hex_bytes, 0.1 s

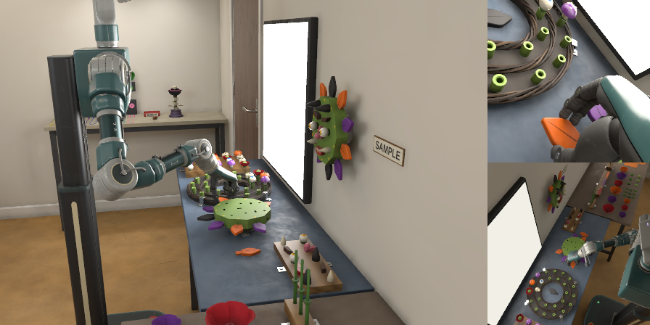R -75 567 1489, -1 100 0, 84 0 54, 32, tips 15 22 125, 24 68 125, 6 69 125, -10 43 56, -22 42 51. Base. Camera 626, 0 28 96, 100 1 0

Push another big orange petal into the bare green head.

8047FD80682A7FB7FED3C800800800800800800800800800800800800800800800800800800
